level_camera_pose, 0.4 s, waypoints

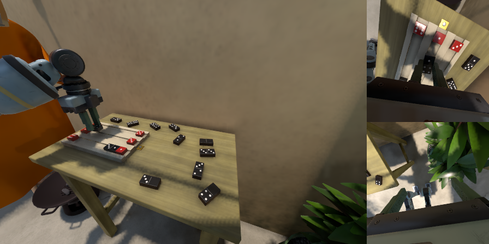R 290 120 64, 0 100 0, 92 0 -38, 110. L -333 235 387, 0 100 -1, 15 1 99, 23. Base. Camera 295, 0 50 87, 100 0 0
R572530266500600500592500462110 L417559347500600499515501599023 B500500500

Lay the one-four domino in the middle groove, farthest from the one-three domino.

R573530266 L411561349499600500531500595000
